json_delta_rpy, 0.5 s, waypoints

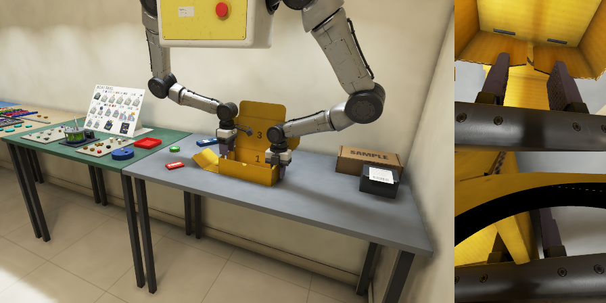R 210 -180 25, 0 -8 -100, -4 -100 8, 24. L 220 62 83, 0 0 -100, -100 5 0, 47. Base. Camera -758 -396 503, 84 39 -37, 43 -90 2

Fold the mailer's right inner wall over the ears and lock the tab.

{"right": {"position": {"x": -1.2, "y": -8.4, "z": -15.8}, "rotation": {"roll": -7.5, "pitch": 0.6, "yaw": 0.0}, "grip": 0.34}, "left": {"position": {"x": 0.2, "y": 2.0, "z": -5.5}, "rotation": {"roll": 0.0, "pitch": 0.2, "yaw": 0.1}, "grip": 0.51}, "base": {"forward": 0.2, "left": 0.0, "turn_left": 0.0}}
